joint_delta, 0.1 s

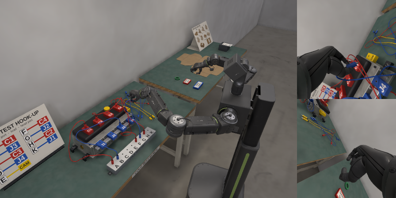R joints 102 115 -83 131 87 -55 -1, 382 -430 237, 30 -12 -95, 92 29 26, 14, tips 14 21 91, 14 58 91, 5 36 62, -8 34 55, -18 33 50. L joints 100 42 -91 88 64 -46 21, 681 154 263, 43 7 -90, -78 54 -33, 3, tips 15 -28 104, 13 -49 106, 5 -37 53, -8 -36 47, -18 -35 43. Torso joints 653. Base. Camera 133 1248 1137, 30 -76 -58, -93 -37 1

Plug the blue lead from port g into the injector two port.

R500500500500500500500501t500500500i500500500m500500500r500501500l500500500 L494533484454500529377497t501481492i504520491m500500500r500500500l501501501 B500500500
